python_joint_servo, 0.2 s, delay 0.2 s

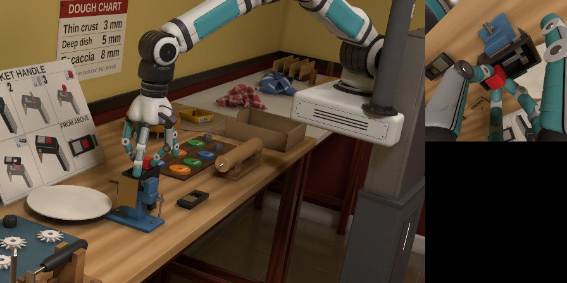R joints -68 53 68 0 59 60, 317 627 145, 0 0 -100, 99 13 0, 21, tips 0 -19 147, 89 -29 146, 11 15 146, -10 14 147, -89 -29 145. Torso joints 788. Base. Camera -492 1784 640, 47 -83 -29, -84 -52 14
arm.servo_j([-1.179, 0.932, 1.181, 0.007, 1.023, 1.042])
arm.gripper.move(0.021)
arm.move_thumb(0.000, -0.019, 0.147)
arm.move_index(0.089, -0.029, 0.146)
arm.move_middle(0.011, 0.015, 0.146)
arm.move_ring(-0.010, 0.014, 0.147)
arm.move_little(-0.089, -0.029, 0.145)
torso.move(0.788)
base.move(0.000, 0.000, 0.000)

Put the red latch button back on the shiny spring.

arm.servo_j([-1.179, 0.934, 1.181, 0.007, 1.022, 1.042])
arm.gripper.move(0.024)
arm.move_thumb(0.000, -0.021, 0.147)
arm.move_index(0.089, -0.029, 0.145)
arm.move_middle(0.012, 0.017, 0.147)
arm.move_ring(-0.011, 0.016, 0.147)
arm.move_little(-0.090, -0.029, 0.145)
